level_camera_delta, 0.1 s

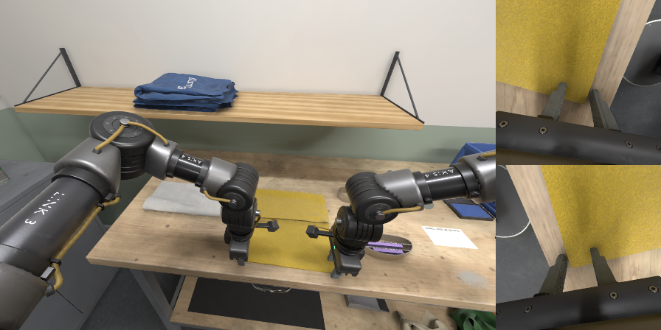R 245 565 310, 1 100 9, 12 -9 99, 38. L -16 565 347, 1 100 8, -12 9 -99, 38. Base. Head 6 34. Camera 733, 0 57 82, 100 0 0

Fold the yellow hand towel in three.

R500501501500500500493 L500500501500500500493 B500500500
